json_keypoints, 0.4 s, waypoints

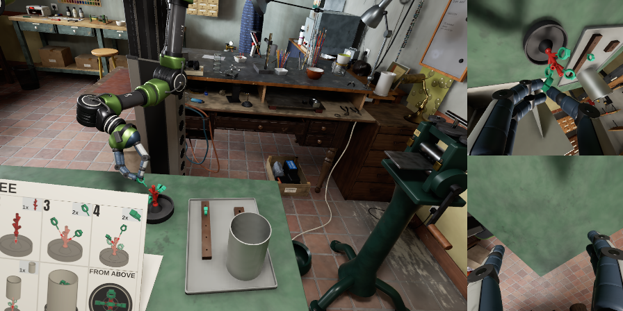R 699 -198 204, 1 0 -100, 95 -31 1, 126, tips 0 -75 146, 12 74 147, -12 74 147. L 544 277 137, 42 50 -76, -35 86 37, 1, tips 0 11 145, 12 -11 147, -12 -4 145. Base. Camera 1060 661 631, -82 -16 -56, -25 97 9
{"right": {"points": [698.4, -198.0, 323.7, 629.6, -175.5, 203.2, 768.6, -220.7, 204.1], "thumb": [0.0, -74.9, 145.6], "index": [11.5, 73.6, 146.7], "middle": [-11.5, 73.6, 146.7]}, "left": {"points": [493.3, 217.5, 227.7, 540.0, 286.4, 140.6, 547.3, 268.3, 132.7], "thumb": [0.0, 10.6, 144.7], "index": [11.5, -10.8, 146.5], "middle": [-11.5, -4.5, 144.7]}, "base": [0.0, 0.0, 0.000]}

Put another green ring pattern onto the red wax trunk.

{"right": {"points": [698.7, -197.8, 323.4, 629.9, -175.3, 203.0, 768.9, -220.5, 203.9]}, "left": {"points": [489.2, 217.8, 221.5, 536.2, 286.5, 134.5, 542.8, 269.2, 126.8], "thumb": [0.0, 7.6, 143.4], "index": [11.5, -4.9, 144.5]}, "base": [-0.1, 0.0, 0.000]}
